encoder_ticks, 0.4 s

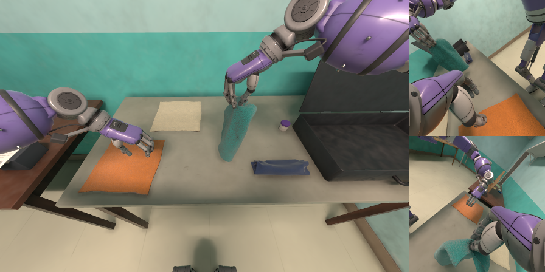R joints 123 44 -90 91 123 -69 -47, 504 -94 278, 0 1 -100, 0 100 1, 2, tips 14 33 125, 21 50 126, 8 50 126, -13 47 122. L joints 104 70 -92 104 119 -60 -68, 429 231 123, 0 -2 -100, 0 100 -2, 50, tips 15 -15 124, 21 -79 125, 4 -79 125, -13 -80 122. Torso joints 439. Base. Head 0 49. Camera 161 0 520, 66 0 -75, 0 -100 0
3451,2552,1027,3083,3445,1264,1513,2,14,33,125,21,50,126,8,50,126,-13,47,122,3232,2842,997,3229,3400,1366,1269,50,15,-15,124,21,-79,125,4,-79,125,-13,-80,122,439,0,0,2048,2049,2603

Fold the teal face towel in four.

3452,2552,1027,3083,3445,1264,1514,0,19,64,112,19,33,118,5,39,120,-13,47,122,3232,2842,997,3229,3400,1366,1269,50,15,-14,124,21,-79,125,4,-79,125,-13,-80,122,439,0,0,2048,2049,2603
